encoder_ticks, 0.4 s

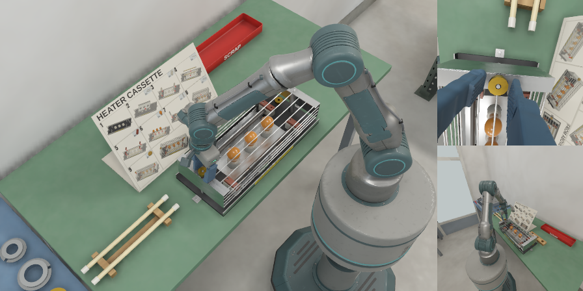R joints -43 24 109 -7 42 147, 427 342 130, 12 -1 -99, 98 -15 12, 38. Torso joints 173. Base. Camera -171 858 1347, 41 -41 -82, -72 -69 -2
1557,2317,3294,1963,2528,3720,38,173,0,0,2048

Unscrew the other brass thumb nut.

1549,2318,3298,1947,2532,3822,19,173,0,0,2048
